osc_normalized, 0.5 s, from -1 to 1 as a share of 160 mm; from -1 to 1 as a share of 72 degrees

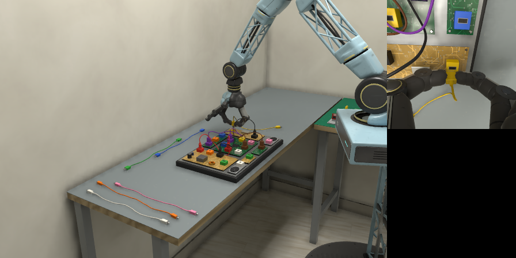R 606 -318 69, 2 -8 -100, 91 -40 5, 10, tips 0 -19 157, 30 126 155, 0 15 159, -30 126 156. Base. Camera 443 1474 739, 18 -92 -36, -98 -19 -3

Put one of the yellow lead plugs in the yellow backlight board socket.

[-0.002, 0.001, -0.040, 0.007, 0.000, 0.000, 1.00, 0.000, 0.000, 0.000, 0.000, 0.000, 0.000, 0.000, 0.000, 0.000, 0.000, 0.000, 0.000, 0.000, 0.000, 0.000]
